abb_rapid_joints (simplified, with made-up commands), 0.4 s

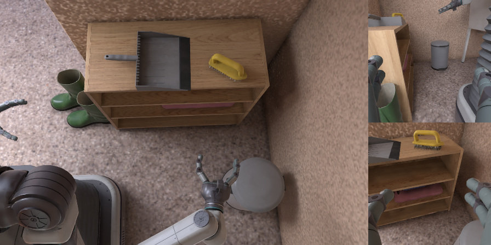R joints -25 -4 77 119 99 -60 26, 216 -677 710, 91 -20 -36, -21 -98 1, 105, tips 0 -62 146, 12 60 147, -12 60 147. L joints 11 18 -8 92 103 -90 -10, 432 90 590, -15 -99 -7, -99 15 -8, 126, tips 0 75 145, 12 -74 147, -12 -74 147. Torso joints 122. Camera 88 -535 1676, 27 -3 -96, -4 -100 2
T_ROB_R: MoveAbsJ [-25.0,-4.2,76.8,118.7,99.2,-59.7,25.6], v10, fine, tool0;
T_ROB_R: g_MoveTo 104.9;
T_ROB_R: Set_thumb [0.0,-61.8,145.9];
T_ROB_R: Set_index [11.5,60.3,147.0];
T_ROB_R: Set_middle [-11.5,60.3,147.0];
T_ROB_L: MoveAbsJ [11.4,18.1,-7.8,92.4,103.3,-89.8,-10.5], v10, fine, tool0;
T_ROB_L: g_MoveTo 126.1;
T_ROB_L: Set_thumb [0.0,75.2,145.4];
T_ROB_L: Set_index [11.5,-74.1,146.5];
T_ROB_L: Set_middle [-11.5,-74.1,146.5];
Set_torso [122.4];

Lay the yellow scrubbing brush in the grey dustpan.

T_ROB_R: MoveAbsJ [-23.6,7.3,67.7,110.8,94.0,-64.1,19.5], v200, fine, tool0;
T_ROB_R: g_MoveTo 78.9;
T_ROB_R: Set_thumb [0.0,-51.8,145.7];
T_ROB_R: Set_index [11.5,42.2,146.7];
T_ROB_R: Set_middle [-11.5,42.2,146.7];
T_ROB_L: MoveAbsJ [11.4,18.1,-7.8,92.3,103.2,-89.8,-10.6], v10, fine, tool0;
